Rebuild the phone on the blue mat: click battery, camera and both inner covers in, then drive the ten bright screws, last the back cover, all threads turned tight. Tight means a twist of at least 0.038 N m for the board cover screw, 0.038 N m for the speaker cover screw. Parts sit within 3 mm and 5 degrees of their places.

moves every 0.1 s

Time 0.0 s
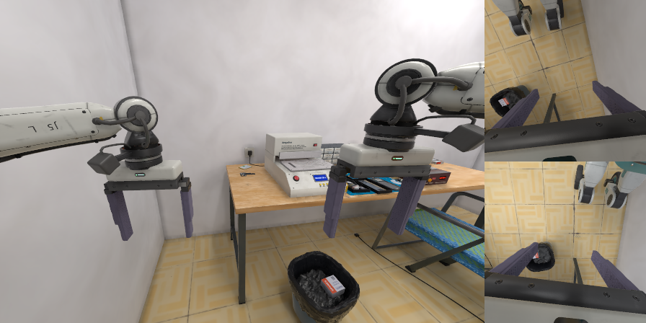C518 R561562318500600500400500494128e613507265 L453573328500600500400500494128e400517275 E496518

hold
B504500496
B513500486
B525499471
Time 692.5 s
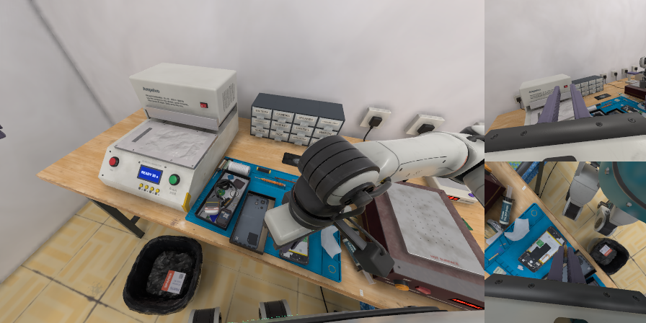C546 R527605280500600501404501474009e598549298 L410536300561499579579500439024e382515176 E495546

R500502500500559500500
R501502500500559501500
R501502500500559501500
R500502500499559500500e501499500
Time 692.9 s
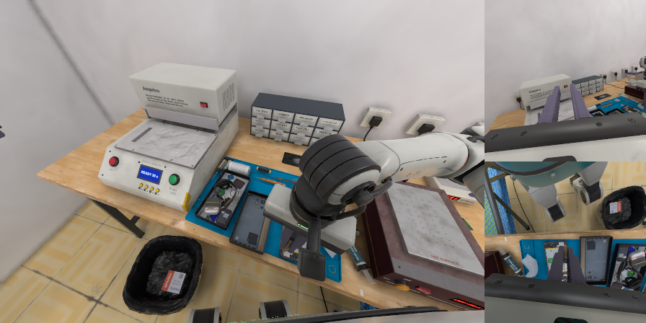C546 R527605280500600501419500558009e599550298 L410536300561499579579500439024e382515176 E495546

R500502500499559500500
R500502500500559500500
R501502499500560500500
R501502499500560500500
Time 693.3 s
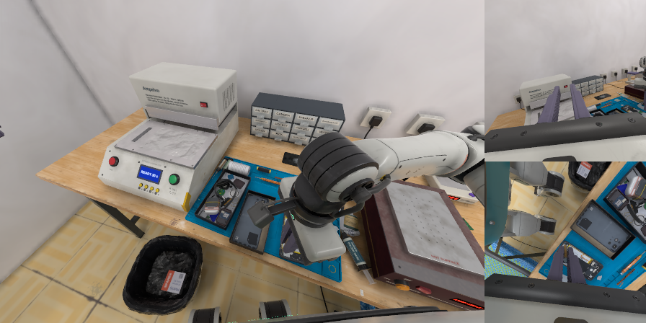C546 R527605280500600500495500600009e599550298 L410536300561499579579500439024e382515176 E495546

R500502499500559500500
R500502500500559500500e501498500
R500502500500559500500
R500502500500559500500
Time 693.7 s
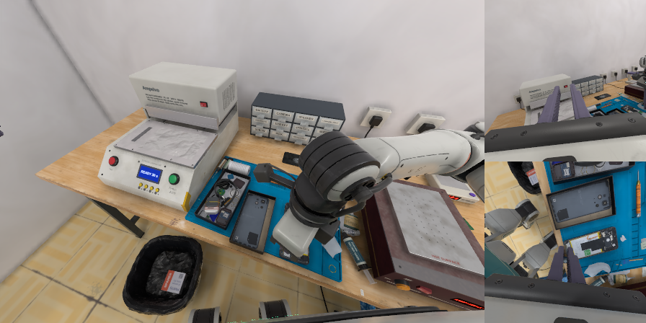C546 R527604280500600500574500567009e599549298 L410536300561499579579500439024e382514176 E495546

R500502500500559500500
R500502500500559500500
R500502500500559500500
R500502500500559500500
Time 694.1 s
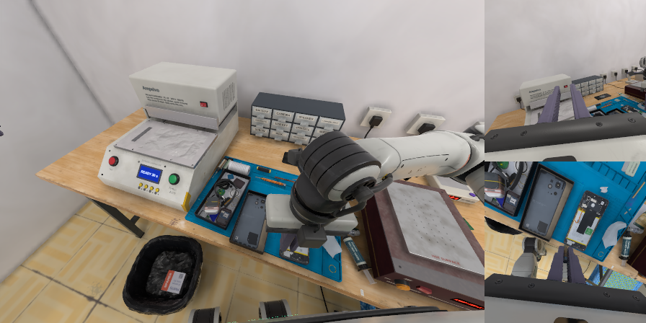C546 R527604280500600499599500485009e599549298 L410536300561499579579500439024e382514176 E495546

R500502500500555500500
R500502500500535500500e501497500
hold
hold
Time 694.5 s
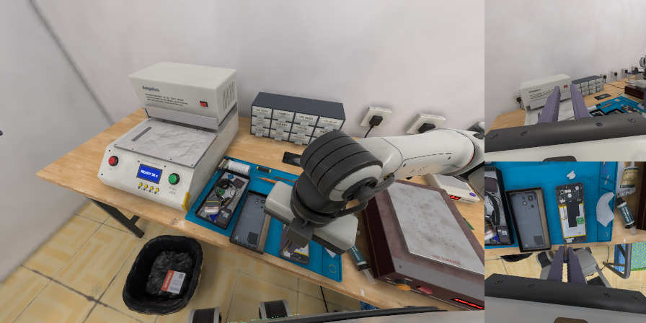C546 R527604280500600500584500446009e599548298 L410536300561499579579500439024e382514176 E495546

hold
R500500500
R499499500500496500500
R499499500500476500500
R500499500500454500500
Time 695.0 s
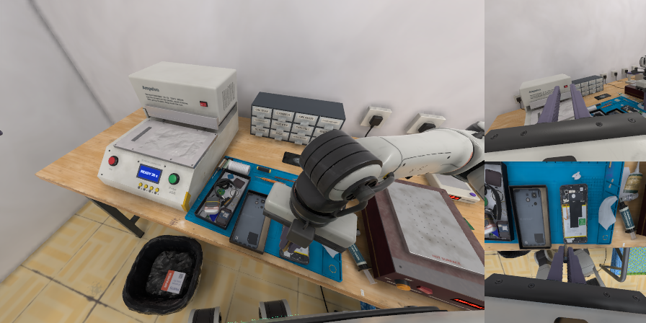C546 R527604280500600499592500460009e599548298 L410536300561499579579500439024e382514176 E495546

R501500500500444500500
R500500500500442500500
R500500500500441500500
R500500501500441500500
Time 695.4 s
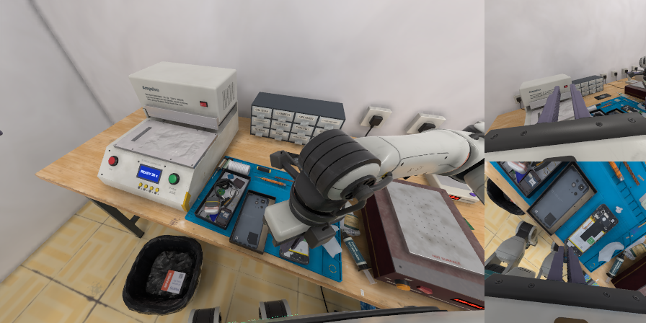C546 R527604280500600499590500544009e598549298 L410536300561499579579500439024e382514176 E495546

R500500501500442500500
R500500500500442500500e501498500
R500500500500442500500
R501500501500442500500
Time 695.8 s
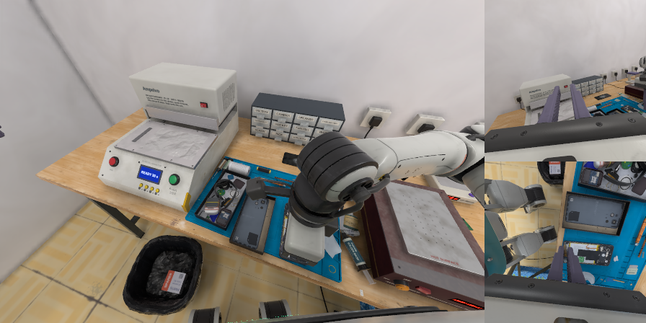C546 R527604280501600500533500595009e598550298 L410536300561499579579500439024e382515176 E495546

R500500500500441500500
R500500500500441500500
R500500500500442500500
R500500500500442500500
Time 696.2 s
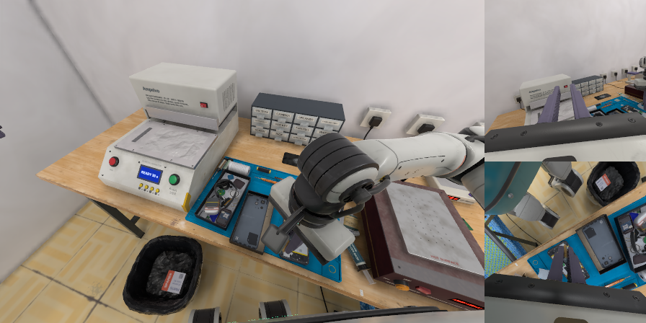C546 R527605280501600500447500585009e598550298 L410536300561499579579500439024e382515176 E495546

R500500500500441500500
R500500500500441499500
R500500500500442499500
R500500500500442500500
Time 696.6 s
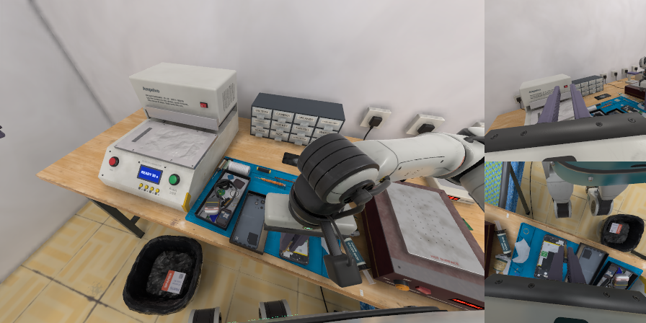C546 R527605280501600501400501501009e598551298 L410536300561499579579500439024e382515176 E495546

R499500500500442500500e502498500
R499500500500442500500
R500500500500441500500
R500500500500445500500
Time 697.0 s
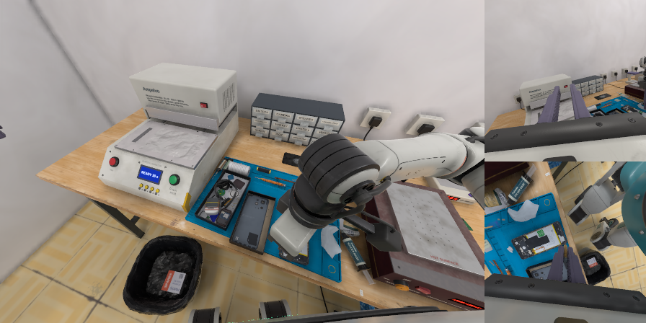C546 R527605280500600500436500423009e599550298 L410537300561499579579500439024e382515176 E495546

R500502499500466500500
R500503499500493500500
R501502500500523500500
R501502500500547500500
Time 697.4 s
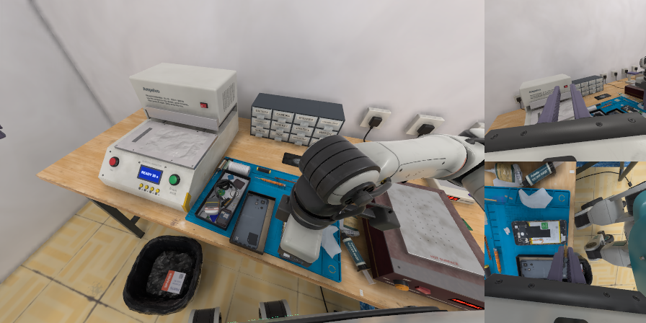C546 R527605280499600501448500414009e599551298 L410537300561499579579500439024e382515176 E495546

R501502500500557500500e500498501
R500502500500559500500
R500502500499560500500
R500502500499560500500
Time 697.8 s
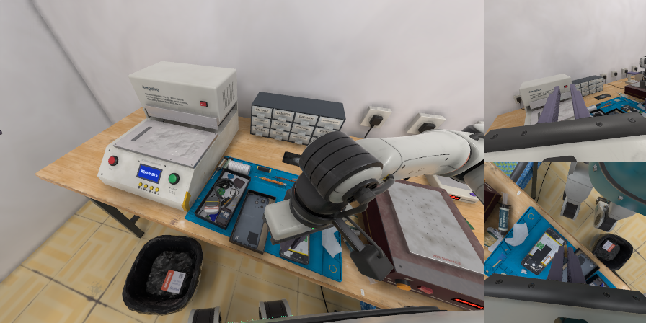C546 R527604280500600501401500484009e598549298 L410535300561499579579500439024e382514176 E495546

R501502500500560500500
R501502500500560500500
R501502500500560500500
R501502499500560500500
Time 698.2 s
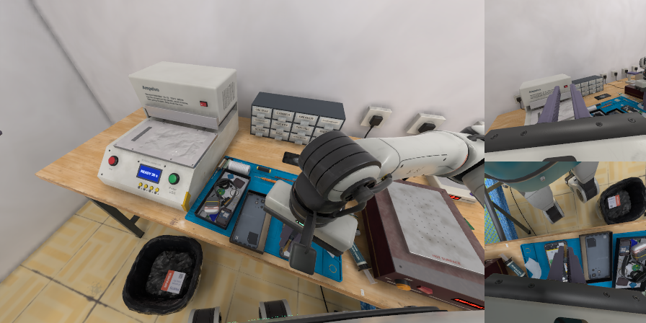C546 R527604280500600500426500567009e598550298 L410535300561499579579500439024e382514176 E495546

R500502499500559500500
R500502500500559500500
R501502500499560500500
R501502500499560500500e503499498
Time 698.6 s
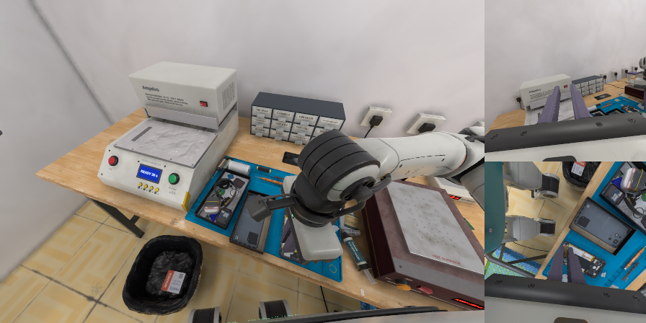C546 R527604280501600500494500600009e598551298 L410535300561499579579500439024e382514176 E495546

R500502499500560500500
R500502499500560500500
R500502499500559500500
R500502500500560500500
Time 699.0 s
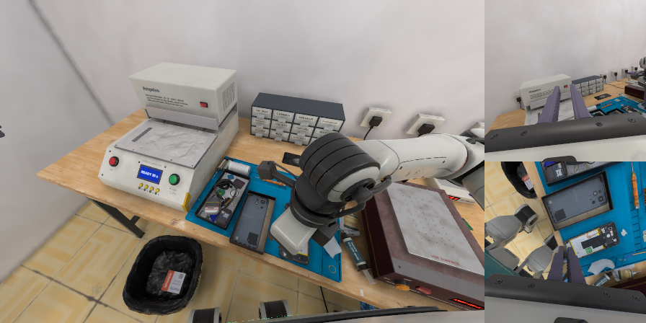C546 R527605280500600500581500559009e599551297 L410536300561499579579500439024e382515176 E495546

R500502500500560500500
R500502500500559500500e501499500
R500502500500559500500
R500502500499556500500
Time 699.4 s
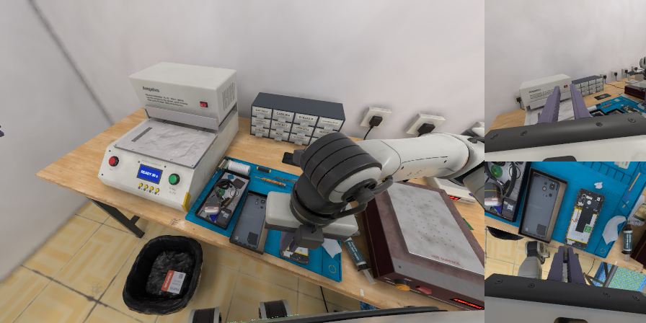C546 R527604280499600500597501474009e599551297 L410536300561499579579500439024e382514176 E495546

R500502500499535500500
R500502499500513500500
hold
hold
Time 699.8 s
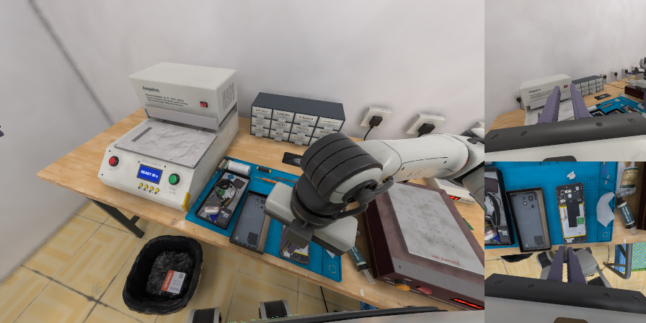C546 R527605280499600500584501446009e599551297 L410536300561499579579500439024e382514176 E495546

R500500500
R500499500499496500500
R500499500500476500500
R500499500500454500500
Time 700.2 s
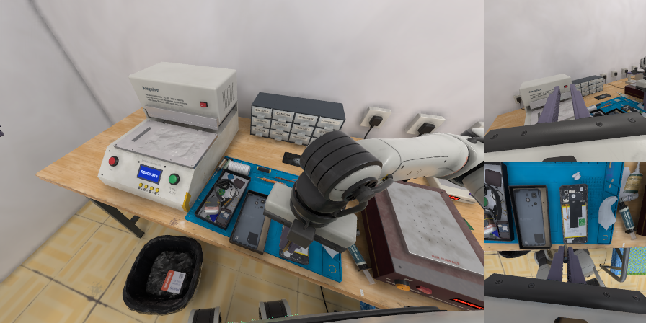C546 R527604280499600500588500452009e599551297 L410536300561499579579500439024e382514176 E495546

R500500500500444500500
R500500500500442500500
R500500500500441500500
R500500500500441500500e500496501
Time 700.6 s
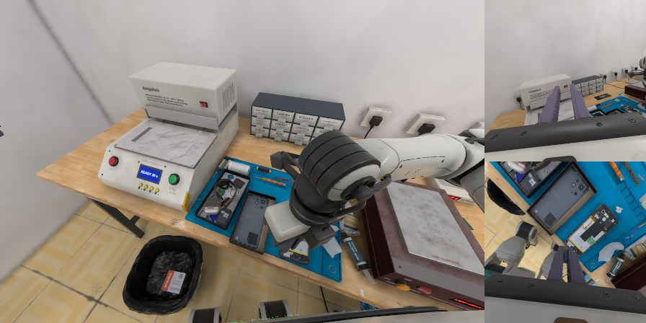C546 R527604280500600499590500545009e598551298 L410536300561499579579500439024e382514176 E495546

R500500501500442500500
R500499501500442500500
R500499501500442500500
R500500500500442500500e502492501
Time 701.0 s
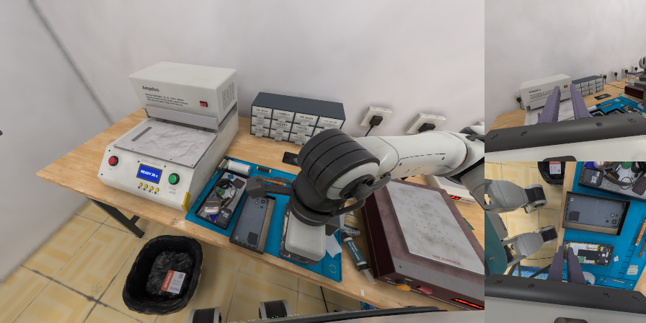C546 R527604280501600500522500598009e598550298 L410535300561499579579500439024e382514176 E495546

R500500500500441500500e503486501
R500500500500441500500
R500500500500442500500
R500500500500442500500e501500499
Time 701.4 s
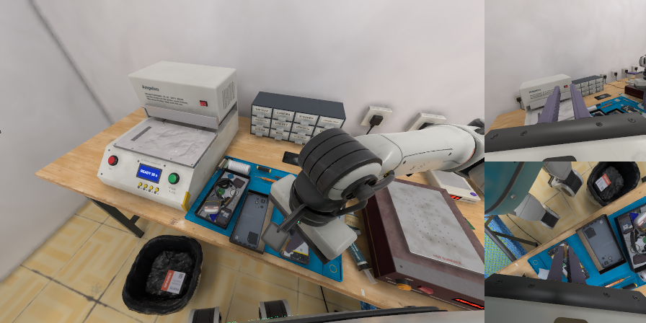C546 R527603280500600500438500578009e598547298 L410535300561499579579500439024e382514176 E495546

R500500500500442500500
R500501500500441500500
R500501500500441499500
R500500500500442500500
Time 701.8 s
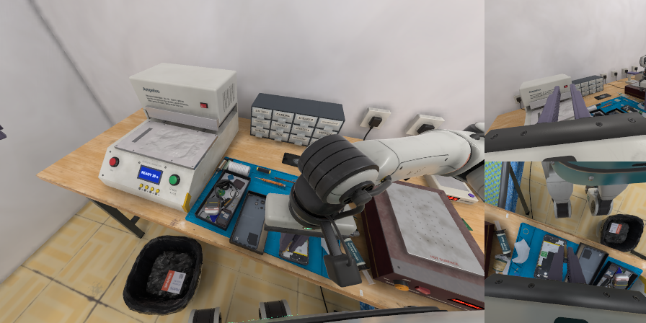C546 R527605280500600501401500512009e599549298 L410537300561499579579500439024e382515176 E495546

R500500500500442500500
R500500500500442500500
R499500500500441500500
R499500500500445500500
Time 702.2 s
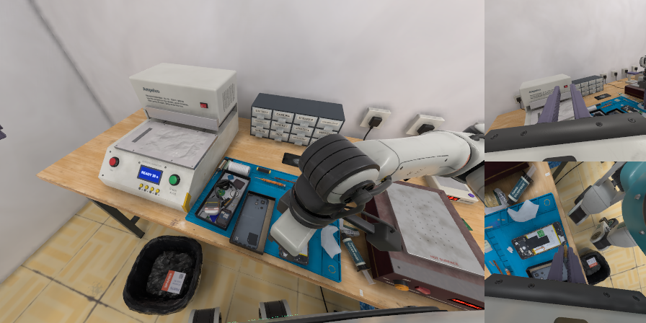C546 R527605280500600500436500423009e599549298 L410537300561499579579500439024e382515176 E495546

R500501499501466500500
R501503499501493500500
R501502500500523500500e500498500
R501502500499547500500
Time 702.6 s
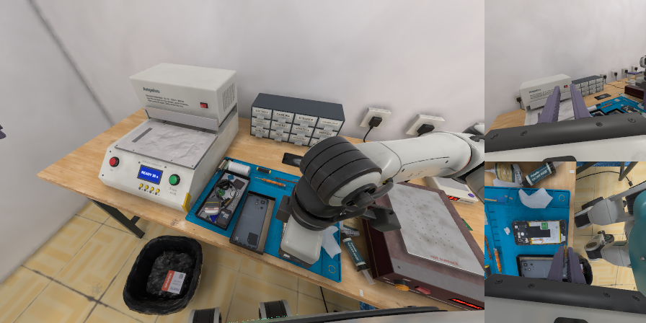C546 R527605280499600501456501410009e599549298 L410537300561499579579500439024e382515176 E495546

R500502500499557500500
R500502500500559500500
R500502500500560500500
R501502500500560500500e501498500
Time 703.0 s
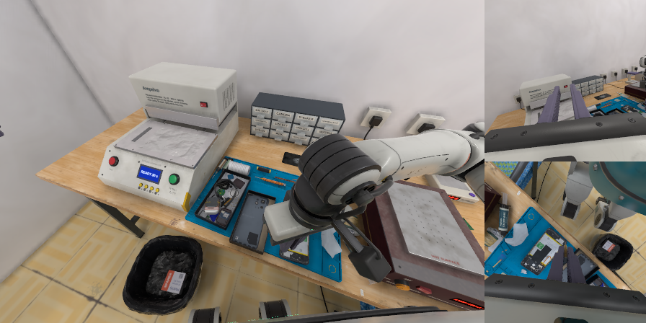C546 R527605280500600501401500484009e598549298 L410536300561499579579500439024e382514176 E495546

R501502500499560500500
R501502500499560500500
R501502500500560500500
R501502500500559500500
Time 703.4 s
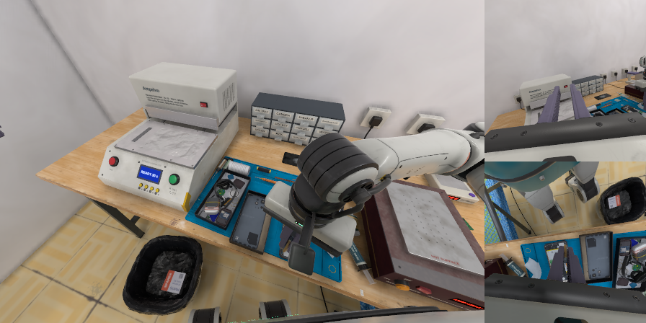C546 R527605280501600500419500558009e599548298 L410536300561499579579500439024e382515176 E495546

R501502500500559500500
R500502500500560500500e501499500
R500502499500560500500
R500502499500560500500
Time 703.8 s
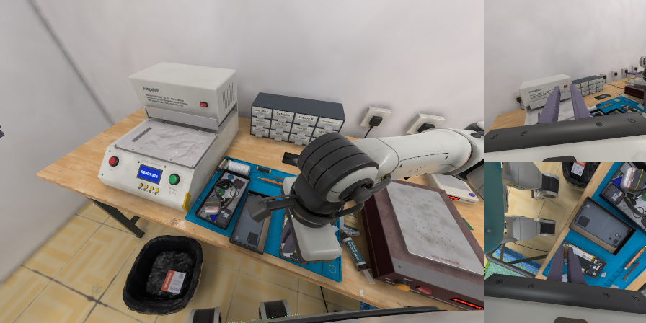C546 R527605280501600500505500600009e599548298 L410536300561499579579500439024e382515176 E495546

R500502499500560500500
R500502500500560500500
R500502500499559500500e503499499
R500502500500559501500
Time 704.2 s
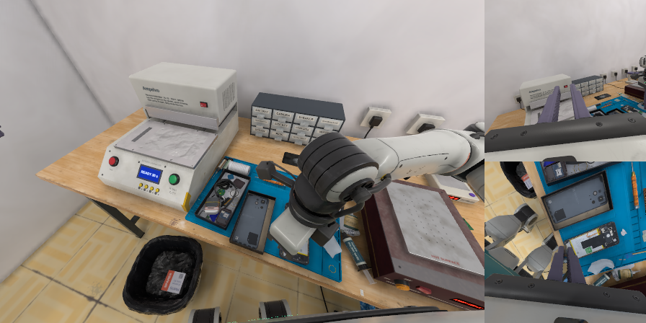C546 R527605280500600499581500559009e599548298 L410536300561499579579500439024e382515176 E495546

R500502499500560500500
R500502500500560500500
R500502500500560500500
R500502500500556500500
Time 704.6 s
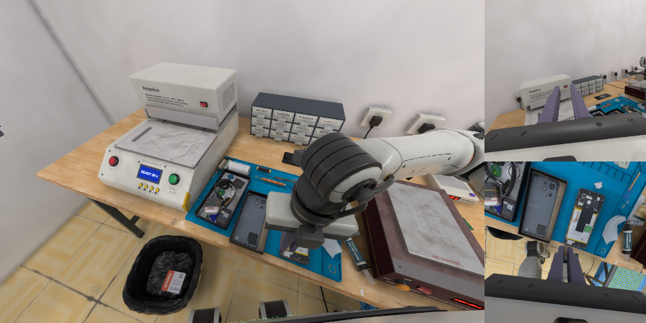C546 R527605280499600500597500474009e599548298 L410536300561499579579500439024e382514176 E495546

R500502500500535500500
R500502500500513500500
hold
hold
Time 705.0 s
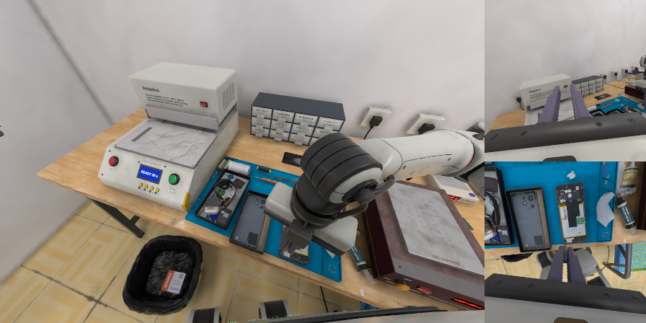C546 R527605280499600500584501446009e599548298 L410536300561499579579500439024e382514176 E495546

R500500500
R499499500500497500500
R499499500500476500500
R500499501500453500500e500496500
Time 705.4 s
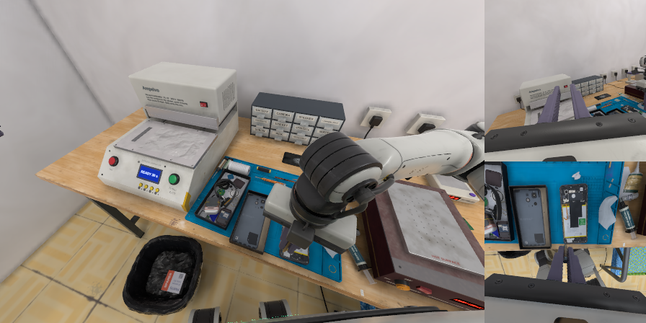C546 R527604280499600500588501452009e599548298 L410536300561499579579500439024e382514176 E495546

R501499501500444500500
R501500500500442500500
R500500500500442500500
R500500500500442500500
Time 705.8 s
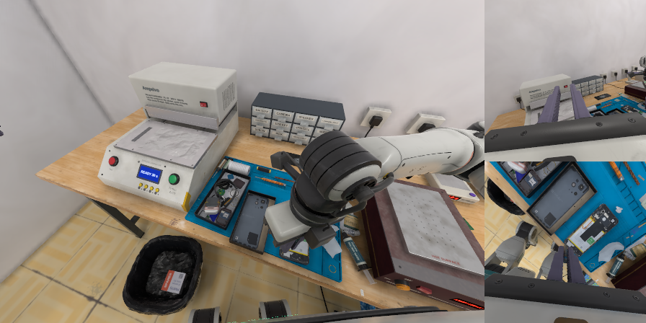C546 R527604280500600499590500544009e599548298 L410536300561499579579500439024e382514176 E495546

R500500500500441500500
R500500501500441500500
R500500501500442500500e500498500
R500500500500442500500
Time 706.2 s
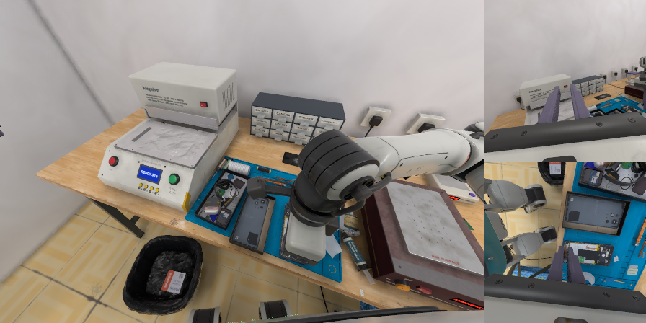C546 R527604280501600500522500598009e599548298 L410536300561499579579500439024e382514176 E495546

R500500500500442500500
R500500500500441500500
R500500500500441500500
R500500500500442500500
